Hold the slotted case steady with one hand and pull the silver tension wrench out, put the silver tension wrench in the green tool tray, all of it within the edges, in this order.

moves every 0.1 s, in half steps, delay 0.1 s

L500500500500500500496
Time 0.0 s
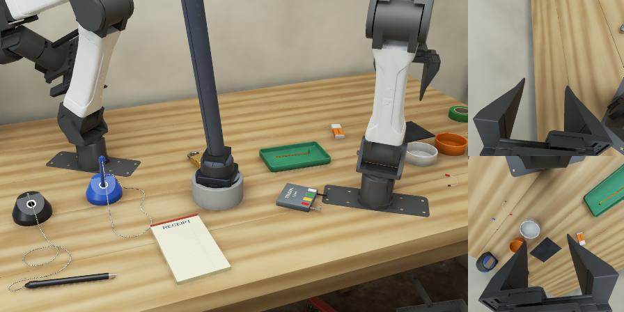C529 R584606500500600499403500524075 L432604542561564546505555416075

R495504502500494500500 L509502500504506502500
R488508507497484501493 L522506499509514504491
R475516510497468501500 L543512498515526505500
R464524516496452500493 L562514494523540507489
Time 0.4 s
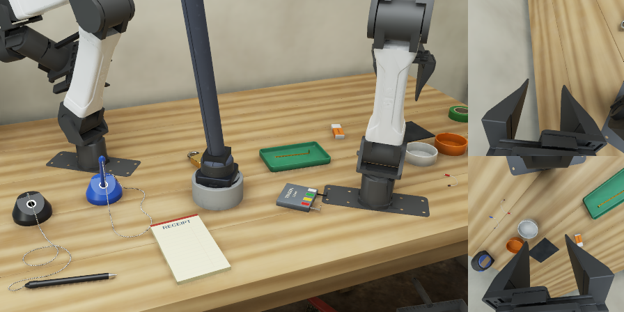C529 R582606501499600498402500517068 L435606542562564544498558418062

R455530516496438500500 L579518486530554507500
R450530516496428500493 L594522478532564508488
R448528507496424500500 L600526470530568507500
R447524500496422500492 L599526463531570504489
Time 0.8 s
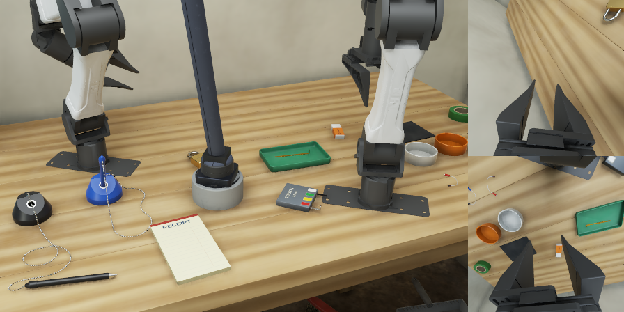C529 R573612505500600496403499474054 L450611540571563530464570438039

R447522491497422501500 L597524453532572502500
R448518484500422500492 L597520444531574499488
R449514476502420501500 L591518437530576501500
R449510472503422499492 L582520433530574501491
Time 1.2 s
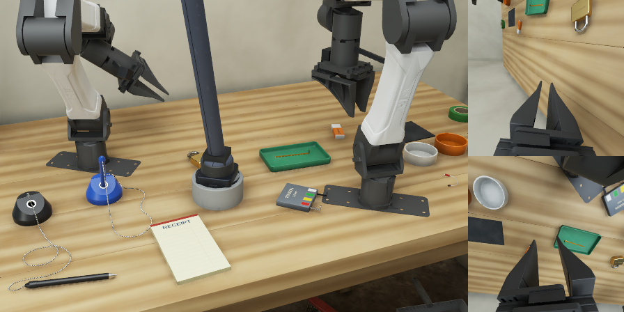C529 R562616503502600496431498428038 L468615530579561505441578481016

R449506463504422497500 L579522426528574502500
R449504454505420498490 L578524419528576502495
R453504445505422498500 L573522419527574499500
R456504438507422494500 L572514421531574495500
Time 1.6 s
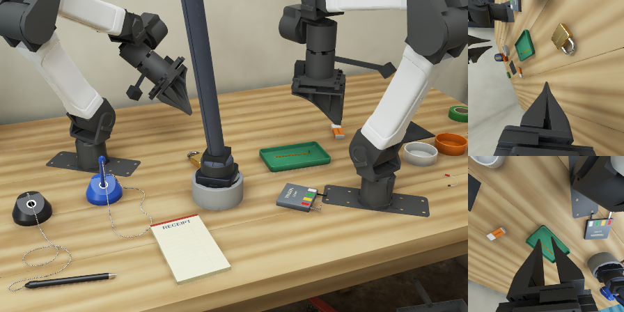C529 R552617495504600501479501402020 L484619516574563476443578528000

R460504430510422493500 L570512420532576493500
R464504426511422492500 L571512419531576490500
R470506422511424490500 L571512425532576488500
R476510416513422486497 L567512428533576487500
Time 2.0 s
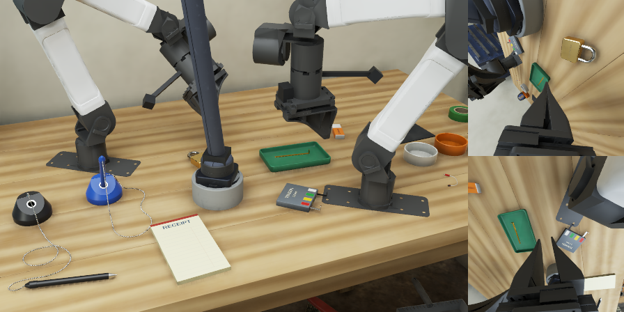C529 R543618481505599510532508406020 L496622500558567453472570565000

R483520415514424484500 L561516431533576487500
R489532415514426480500 L553520434531576490500
R498540424513432477500 L549522439531576490500
R507546439511440476500 L546522444533574487500
